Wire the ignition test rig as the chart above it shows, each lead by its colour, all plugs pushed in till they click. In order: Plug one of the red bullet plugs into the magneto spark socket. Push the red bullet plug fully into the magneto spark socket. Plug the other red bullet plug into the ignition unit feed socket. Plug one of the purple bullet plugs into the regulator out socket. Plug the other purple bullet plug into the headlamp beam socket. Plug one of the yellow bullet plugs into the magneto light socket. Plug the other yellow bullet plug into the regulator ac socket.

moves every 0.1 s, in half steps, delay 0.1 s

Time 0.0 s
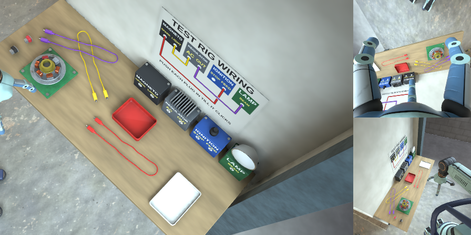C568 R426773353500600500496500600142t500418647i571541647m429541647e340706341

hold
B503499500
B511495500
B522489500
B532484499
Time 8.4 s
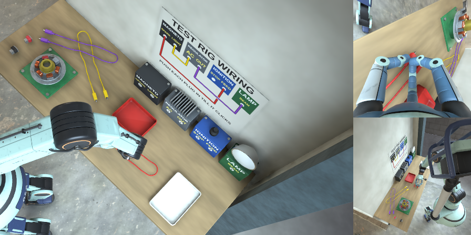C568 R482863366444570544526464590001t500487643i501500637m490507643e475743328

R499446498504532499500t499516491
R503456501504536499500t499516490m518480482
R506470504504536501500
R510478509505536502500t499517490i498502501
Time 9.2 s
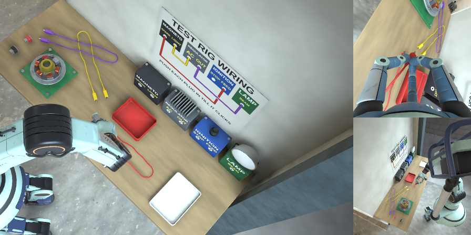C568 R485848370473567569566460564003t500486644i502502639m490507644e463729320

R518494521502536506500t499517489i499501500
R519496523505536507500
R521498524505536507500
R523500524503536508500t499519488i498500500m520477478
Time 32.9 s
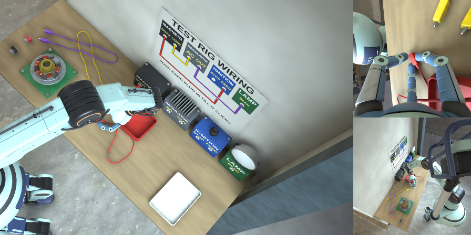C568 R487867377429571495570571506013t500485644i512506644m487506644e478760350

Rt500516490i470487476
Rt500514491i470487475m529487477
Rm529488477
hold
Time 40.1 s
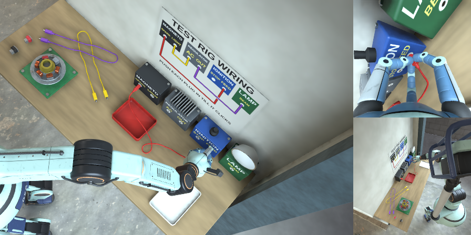C568 R587858346553562558459579455003t500495640i511504643m488504643e488762312

Rt501502499m532491476
Rt501502499
Rt501502499m533490475
R508500510i464491468
R501500504t501501500
R497500497t501501500
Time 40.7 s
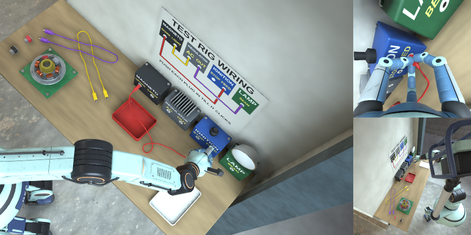C568 R587858346553562558458579454003t500495640i511504643m488505643e488763312

R496500495t501501500m535489472
Rt501502499i463490465
Rt501502499
Rt501502499
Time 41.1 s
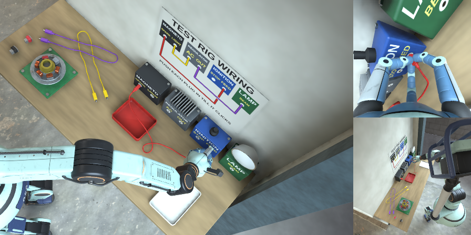C568 R587858346553561558459579455004t500494641i511503643m488504643e488762311

Ri469489473m527489479
Rt500501500i488497494m511497495
Rt500499500i501501500m499501500
Rt500497500i502502500m498502500
Rt500496500i503503500m497503500
Rm498502500
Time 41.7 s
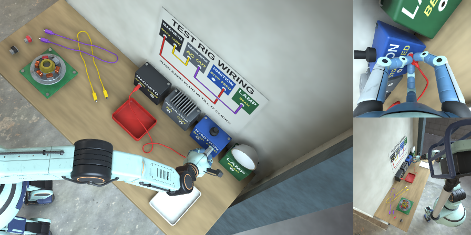C568 R587858345553561558459579455010t500491641i513505643m485505643e488762311

Rt500498500
hold
R497498499t500494502i502502501m499502501
R493490492t500491504i504504502m498503502
R486478484t500491504i504504502m497504502
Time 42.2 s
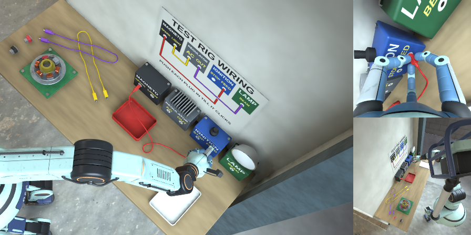C568 R586857345553561558459579455015t500488642i515506644m484507643e488762311

R476468475498500501500t500494503i503503502m497503502
R465458468496498501500i501502501
R448456472495494504500m499501501
R433458484494488506500
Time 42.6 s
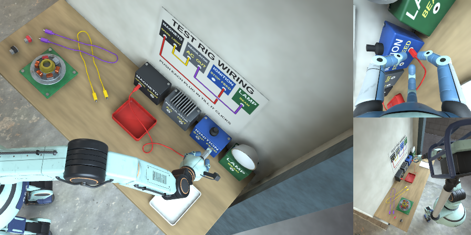C568 R581851340553562558459578453027t500479646i519510646m481511646e484753309

R422470515494482508500
R417486547496478512500
R416498568496476512500
R418502574498476511500
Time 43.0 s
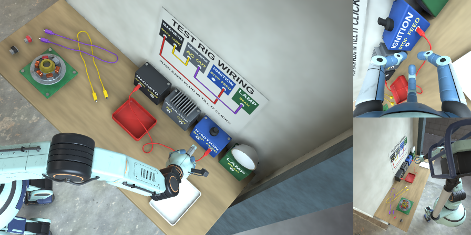C568 R565844342543567561460574446028t500478646i519511646m480511646e476742309

R419504576500474511500
R420502573500474511500
R422502572500474511500
R420504575500472511500
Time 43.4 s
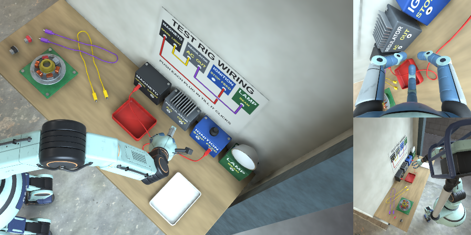C568 R547845358527570566466571438028t500478646i519511646m480511646e471736315

R422504574499470509500
R420502575498470507500
R422502572498470507500
R422502572500470506500
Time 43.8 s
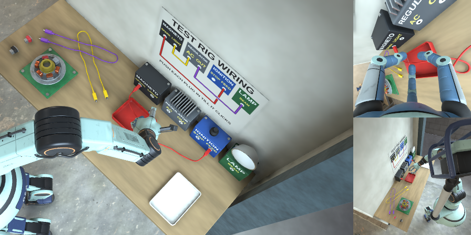C568 R526845377505573569477568430028t500478646i519511646m480511646e468734324

R422502572500468506500
R424502572500468506500
R420502575499468504500
R422502574499468503500
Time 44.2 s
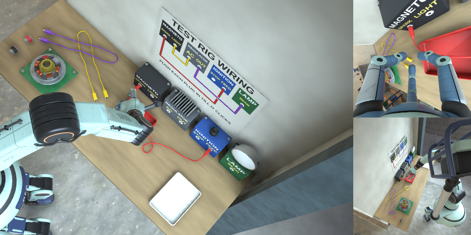C568 R511846390488573568489567426028t500478646i519511646m480511646e466733330

R422502574499466503500
R420502575501464502500
R420502575501464502500
R420504573500464500500
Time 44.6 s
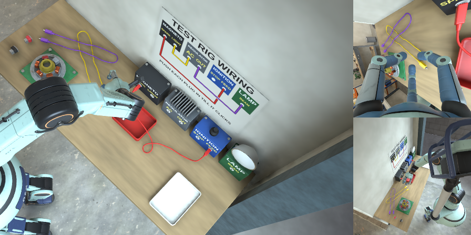C568 R493846407471573562507566425028t500478646i519511646m480511646e463734340

R422502572502464499500
R422502572501466497500
R420502575501464497500
R420502575503464497500
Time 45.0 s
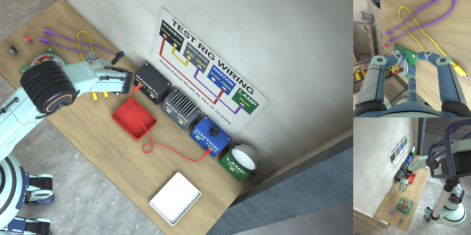C568 R473847425455574550530566431028t500478646i519511646m480511646e458737355

R420502575504464494500
R422502572504466494500
R420502573504468494500
R423504570504468494500
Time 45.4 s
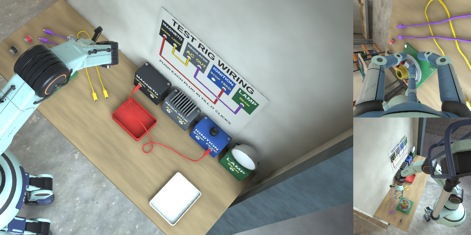C568 R458848439446574540548566442028t500478646i519511646m480511646e454741364

R433510562504472494500
R444518552505478496500
R456532539505484496500
R470544528505488496500
